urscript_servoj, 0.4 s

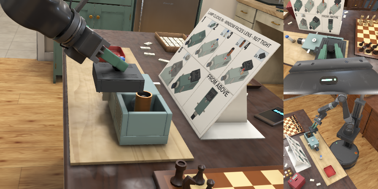R joints 67 29 100 78 43 68, 375 -388 202, 80 -17 -57, -21 -98 0, 25. Torso joints 422. Base. Camera -54 -907 443, 64 65 -42, 74 -66 12
servoj([1.1630, 0.5030, 1.7437, 1.3587, 0.7547, 1.1884])
rq_move(197)
set_torso([0.422])
set_base([0.000, 0.000, 0.0000])

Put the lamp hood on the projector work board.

servoj([1.2801, 0.5732, 1.8407, 1.4546, 0.8144, 0.9375])
rq_move(227)
set_base([0.000, 0.000, 0.0001])
